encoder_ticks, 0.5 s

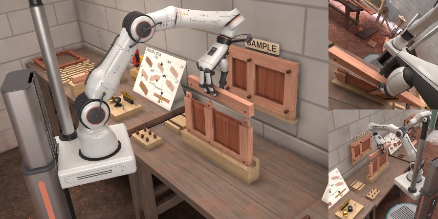R joints -12 34 69 -131 -139 49, 589 72 371, 9 -1 -100, -96 -27 -9, 20, tips 21 46 177, 34 86 179, 9 87 178, -15 61 79, -31 59 72. Torso joints 560. Base. Camera 100 -1293 1044, 16 87 -46, 97 -23 -10
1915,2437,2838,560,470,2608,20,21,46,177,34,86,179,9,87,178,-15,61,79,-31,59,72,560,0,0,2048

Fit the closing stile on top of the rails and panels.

1888,2450,2856,535,498,2542,5,26,76,166,31,68,173,8,74,172,-15,62,79,-31,59,72,561,0,0,2048
